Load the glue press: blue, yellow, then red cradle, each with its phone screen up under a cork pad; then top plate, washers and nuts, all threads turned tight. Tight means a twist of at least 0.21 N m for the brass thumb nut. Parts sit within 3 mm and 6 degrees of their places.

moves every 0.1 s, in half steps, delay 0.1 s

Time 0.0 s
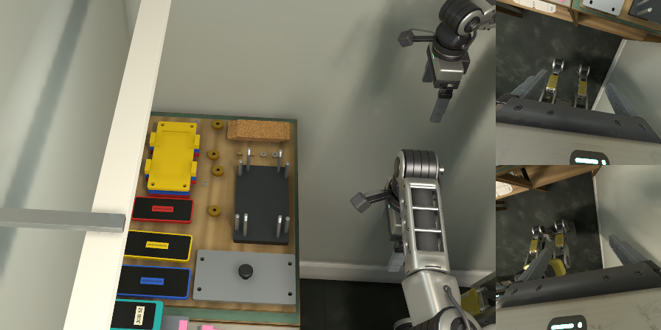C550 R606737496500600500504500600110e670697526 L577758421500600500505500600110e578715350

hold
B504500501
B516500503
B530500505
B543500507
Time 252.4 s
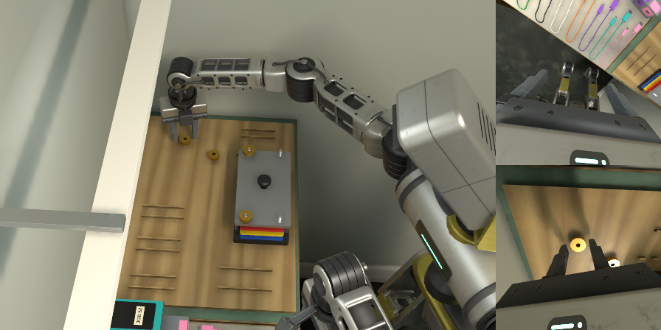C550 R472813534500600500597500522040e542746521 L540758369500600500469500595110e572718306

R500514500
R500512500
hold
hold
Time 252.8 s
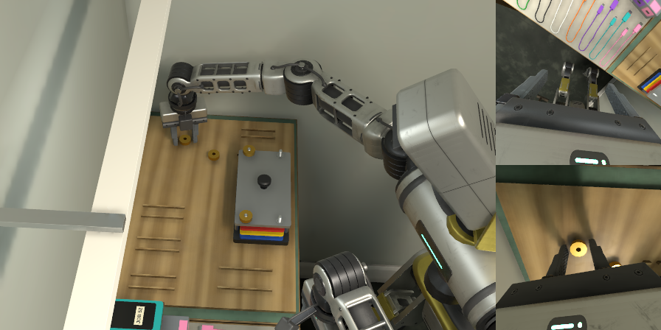C550 R472816534500600500598500522040e541748520 L540758369500600500469500595110e572718306

R500498500500500500460
hold
R500500500
hold
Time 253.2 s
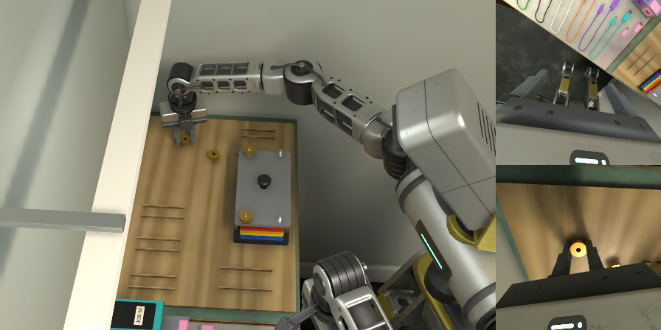C550 R472816534500600500598500522027e541748520 L540758369500600500469500595110e572718306

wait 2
R500490500
R500480500
R500478500500498500500
R502478500500496500500
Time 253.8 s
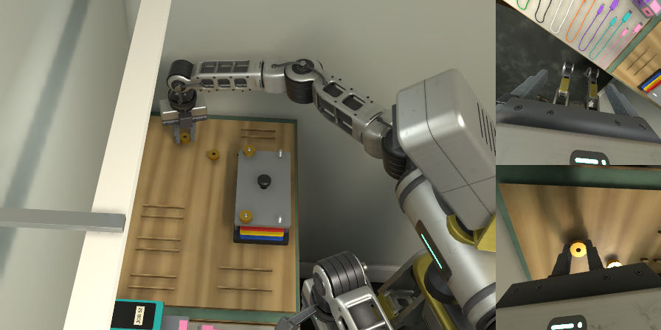C550 R472813534500600500597500522027e542747521 L540758369500600500469500595110e572718306

R508474497500492500500
R515470493500486500500
R532466486500476500500
R547462481500470500500
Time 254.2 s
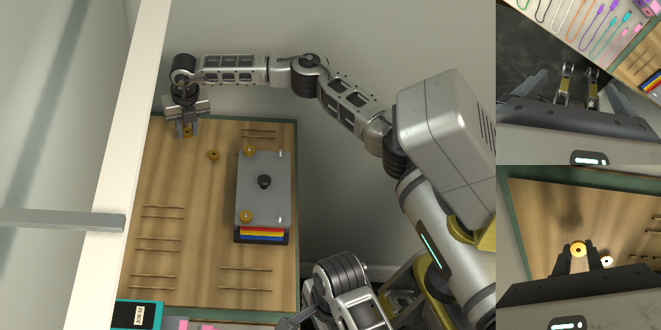C550 R474807533500600500595500531027e545745523 L540758369500600500469500595110e572718306

R559462477500466500500
R562464472498464498500
R564468470498464498500
R566470472500464498500
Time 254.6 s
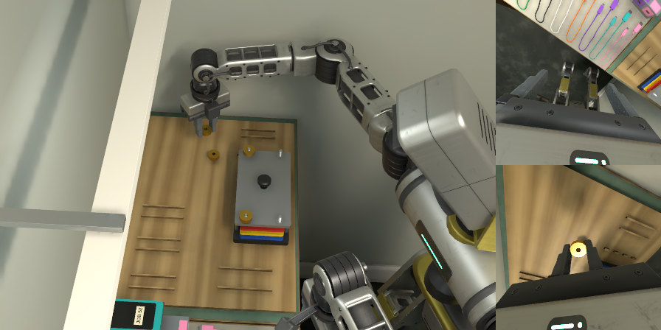C550 R487799528500600500584500555027e558741531 L540758369500600500469500595110e572718306

R568472471500464498500
R568474469498464498500
R568476469498462500500e557496514
R568476471500462500500
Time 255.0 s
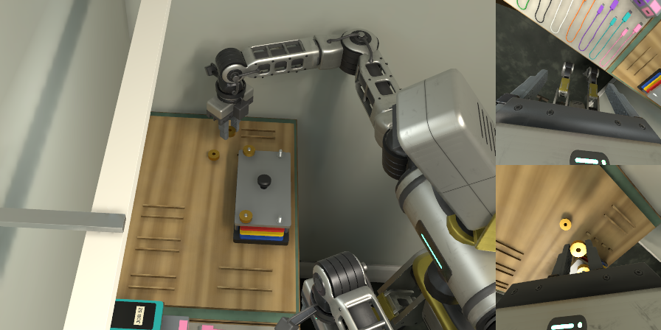C550 R502793521500600500565500576027e572738535 L540758369500600500469500595110e572718306

R568476471500464498500
R568476471498464498500
R568476471498464498500
R566478472500466498500
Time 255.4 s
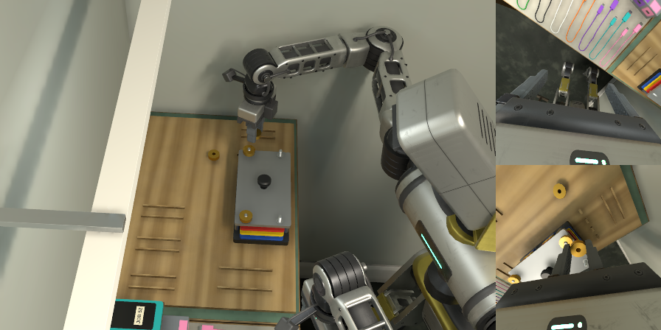C550 R518788515499600500541500591027e585737537 L540758369500600500469500595110e572718306

R558482473500470498500
R547486479500474500500e538506497
R534494486500482500500
R521498492500490498500
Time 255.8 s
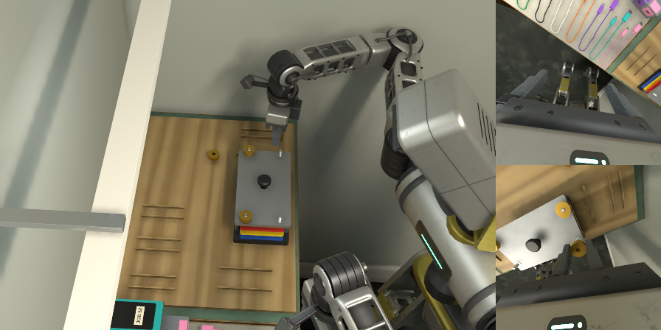C550 R530784510499600500520500598027e596737536 L540758369500600500469500595110e572718306

R508500497
hold
R500500500
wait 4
R500510500
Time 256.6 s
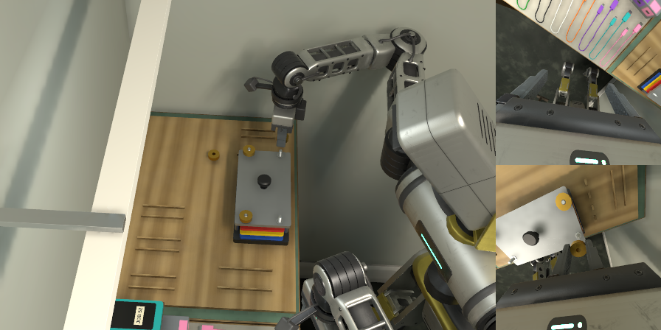C550 R531784509500600500518500598027e598737536 L540758369500600500469500595110e572718306

R500522500
R500532500
R500536500
R500528500
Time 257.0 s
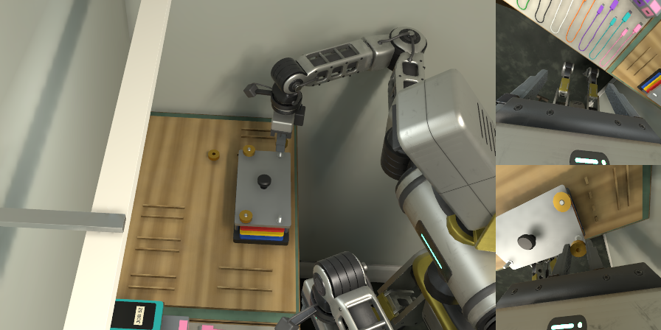C550 R531790509500600500518500598027e598737536 L540758369500600500469500595110e572718306

R500516500
R500512500
R500512500
R500514500
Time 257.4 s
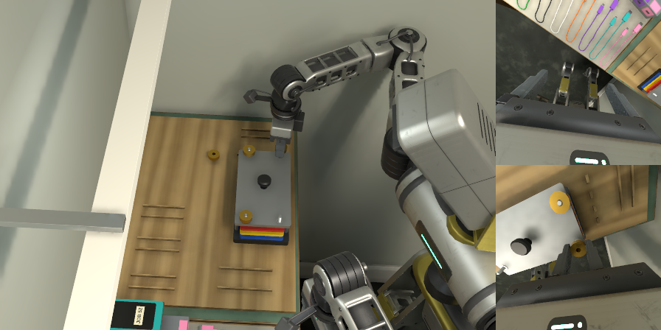C550 R531794509500600500518500598027e598736536 L540758369500600500469500595110e572718306

R500516500
hold
R500502500500502500500
R500500500500522500500e504506501
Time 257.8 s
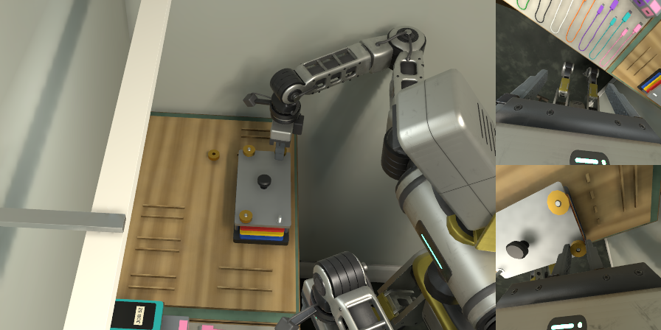C550 R531796509500600500518500598027e598736536 L540758369500600500469500595110e572718306

R500500500500548500500
R500500500500576500500 L500500500
R500500500500598502500e502502500
R500500500500606502500
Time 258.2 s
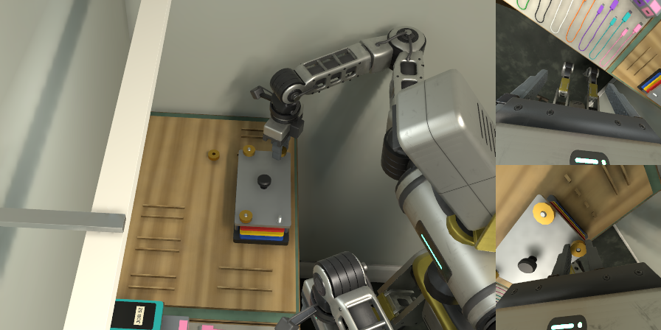C550 R531796509500600500558500581027e598736536 L540758369500600500469500595110e572718306

R500500500500608500500
R500500500500608500500e500504500
R500500500500608502500
R500500500500610500500
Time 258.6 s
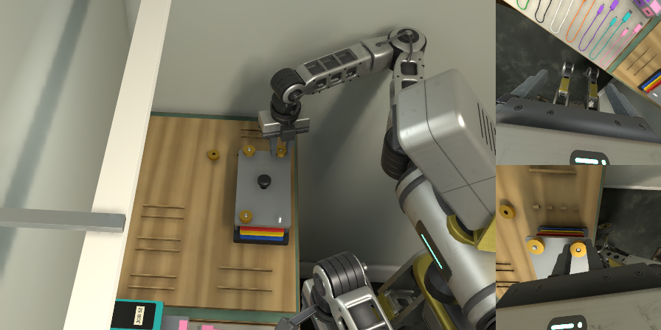C550 R531796509500600500599500512027e598737536 L540758369500600500469500595110e572718306

R500500500500610500500e500496500
R500500500502608502500
R500500500502608500500e496506501
R500500500500608500500
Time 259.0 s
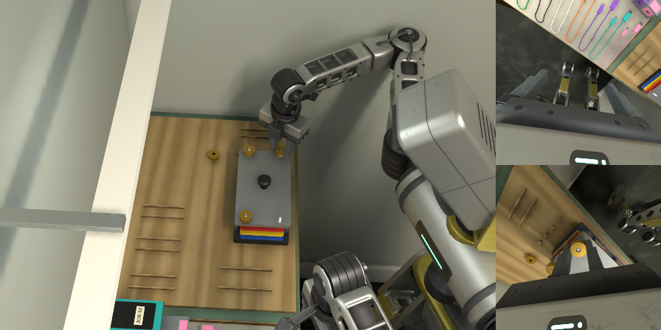C550 R532796509500600500576500435027e598736536 L540758369500600500469500595110e572718306

R500500500500610502500
R500500500500610500500e502498500
R500500500500608502500
R500500500502608502500e500502500
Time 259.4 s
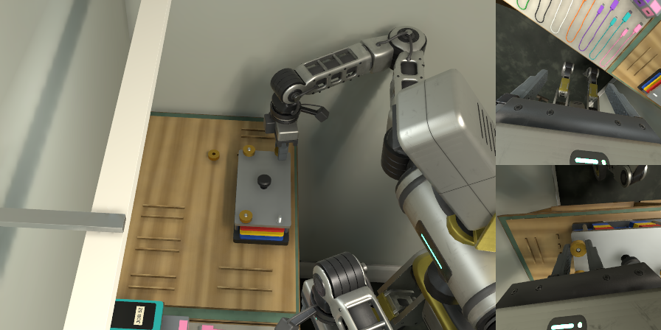C550 R532796509500600500503500400027e598736536 L540759369500600500469500595110e572718306

R500500500502610500500
R500500500502610500500e496498501
R500500500502608500500
R500500500502608500500e498500500
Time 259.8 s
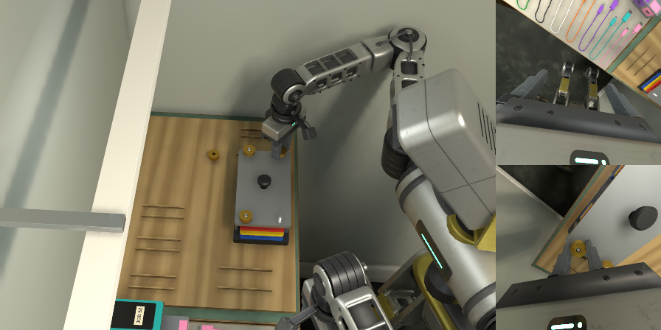C550 R532796509500600500428500431027e598736536 L540758369500600500469500595110e572717306

R500500500502608500500
R500500500502608500500e498500500
R500500500502610500500
R500500500502610500500e496502501
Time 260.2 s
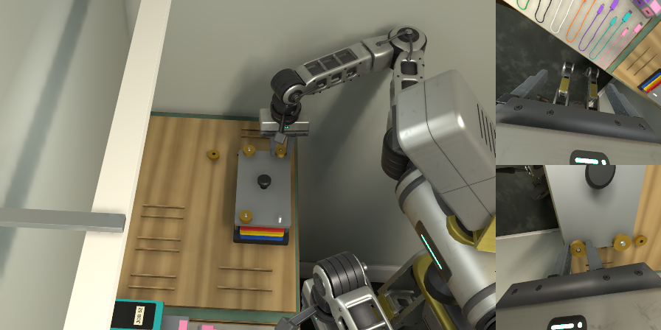C550 R531796509500600500400500506027e598736536 L540758369500600500469500595110e572718306

R500500500502604500500
R500500500500586500500
R500500500500562500511e500502500
R500500500500534500500
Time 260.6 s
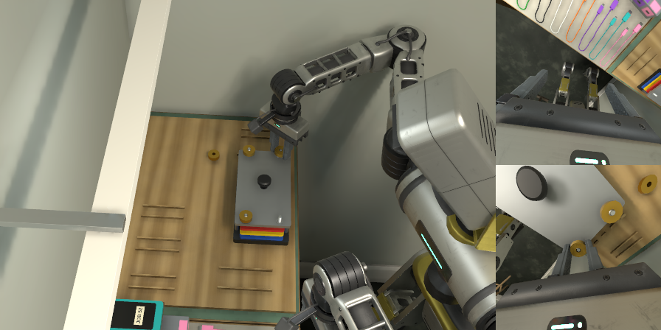C550 R531797509500600500428500570027e598735536 L540758369500600500469500595110e572718306

hold
hold
hold
hold
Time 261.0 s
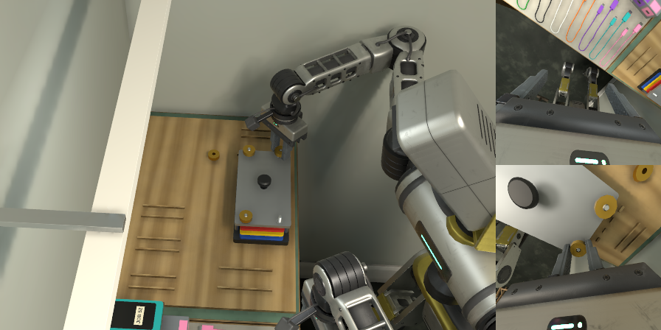C550 R531797509500600500435500576035e598736536 L540758369500600500469500595110e572718306

hold
hold
R500500500500478500500
R500500502500450500500
R500500502500424500500e500504500
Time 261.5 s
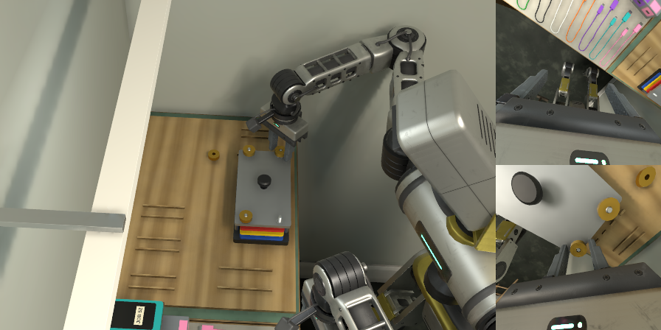C550 R531797509500600500426500567038e598736536 L540758369500600500469500595110e572718306

R500500500500404500500
R500500500500394500500
R500500500500392498500e498500500
R500500500500392498500
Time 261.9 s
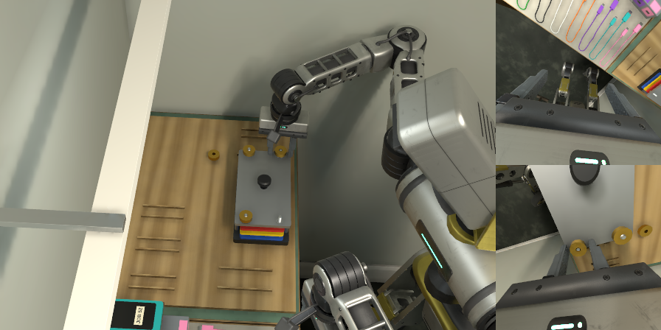C550 R531797509500600500400500501038e598735536 L540758369500600500469500595110e572717306

R500500500498392500500e502506500
R500500500498392500500
R500500500500392500500
R500500500500392500500e500500500
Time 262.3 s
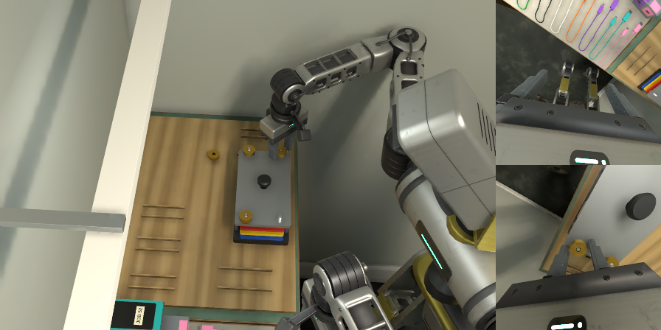C550 R531797509500600500432500427038e598736536 L540758369500600500469500595110e572718306

R500500500500392500500
R500500500500392500500e500502500
R500500500500392500500
R500500500500390500500e500504500
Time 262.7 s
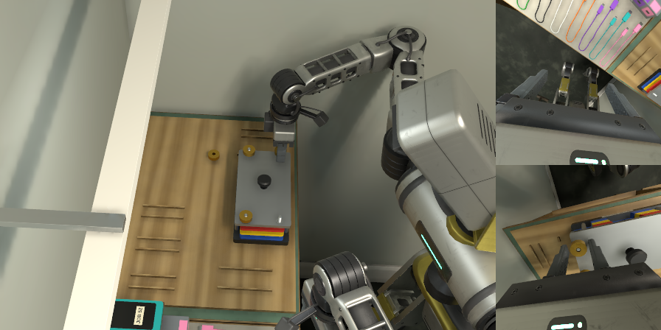C550 R531797509500600500507500400038e598736536 L540758369500600500469500595110e572718306

R500500500500392500500
R500500500500392500500e500504500
R500500500500392498500
R500500500500392498500
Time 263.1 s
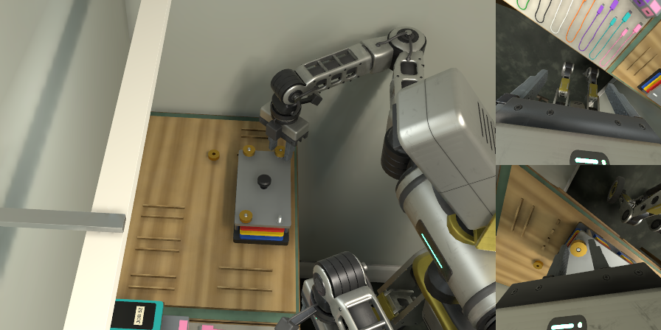C550 R531796509500600500579501438038e598736536 L540758369500600500469500595110e572717306

R500500500498392500500e504500499
R500500500498392500500
R500500500500392500500e500506500
R500500500500392500500
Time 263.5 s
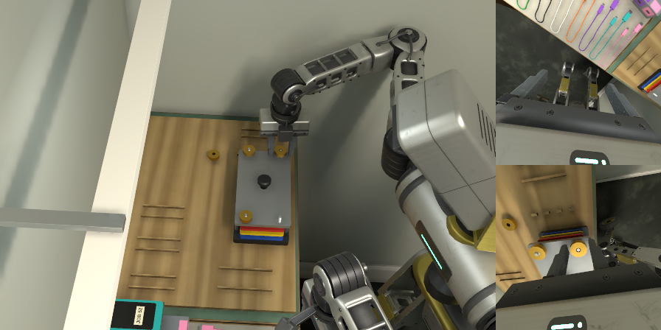C550 R531797509500600500599500516038e598736536 L540758369500600500469500595110e572718306

R500500500500392500500
R500500500500392500500e500500500
R500500500500392498500
R500500500500392498500e500504502
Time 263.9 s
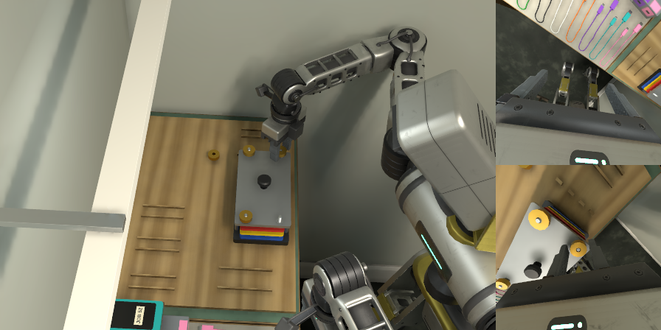C550 R531797509500600500555500583038e599736536 L540758369500600500469500595110e572718306

R500500500500396500500
R500500500500414500500
R500500500500442500462
R500500500500490500500e500504500
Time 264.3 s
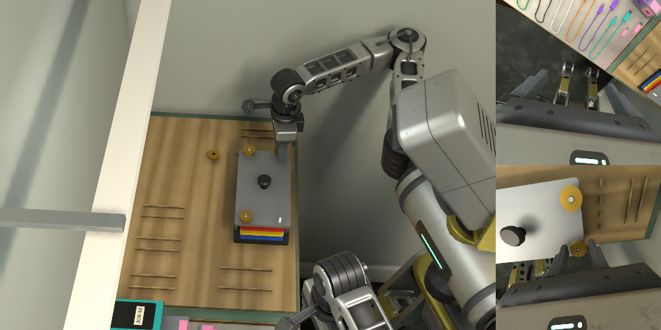C550 R531796509500600500488500599038e598736536 L540758369500600500469500595110e572718306

R500500500500538500500e500504500
R500500500500574500500
R500500500500596500500e500500500
R500500500500606500500
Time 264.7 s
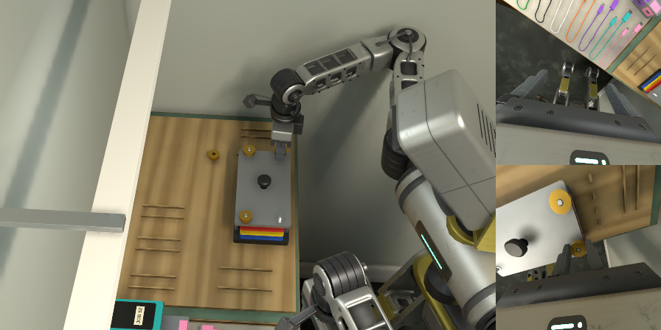C550 R531797509500600500523500597027e598736536 L540758369500600500469500595110e572718306

R500500500500608500500e500502500
R500500500502610500500
R500500500502610500500e502502502
R500500500502608500500
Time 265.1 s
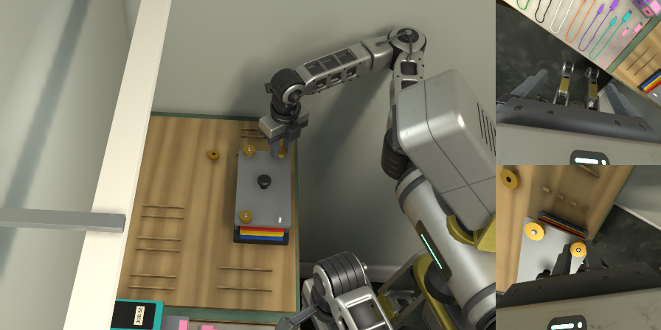C550 R531797509500600500587500549027e598736536 L540758369500600500469500595110e572718306

R500500500502608500500
R500500500502608500500e502502502
R500500500500608500500
R500500500500608500500
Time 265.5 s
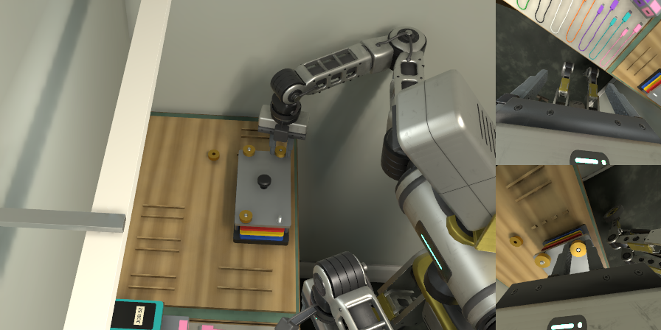C550 R531797509500600500595500469027e598736536 L540758369500600500469500595110e572718306

R500500500502608500500e498498500
R500500500502608500500
R500500500502608500500e496506501
R500500500502608500500
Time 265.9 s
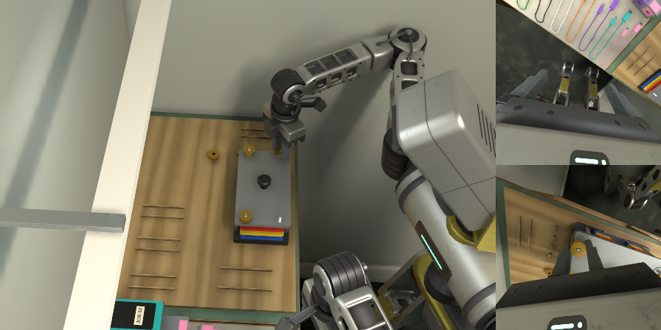C550 R532797509500600500542500409027e598736536 L540758369500600500469500595110e572718306

R498500500502610500500
R498500500502610500500e496500501
R498500500502608500500
R500500500502608500500
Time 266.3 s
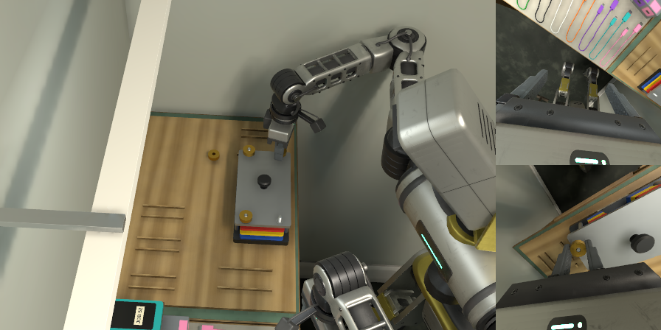C550 R532797509500600500461500408027e598736536 L540758369500600500469500595110e572718306

R500500500502608500500e498502500
R500500500502608500500
R500500500502608500500
R500500500502608500500e498500500
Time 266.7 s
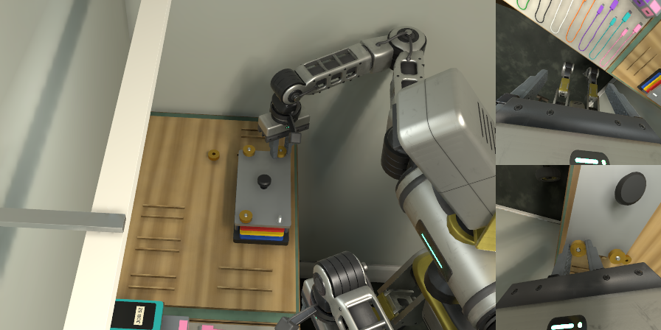C550 R531797509500600499406500466027e598736536 L540758369500600500469500595110e572717306

R500500500502608500500
R500500500502608500500
R500500500502606500500e498500500
R500500500500586500500
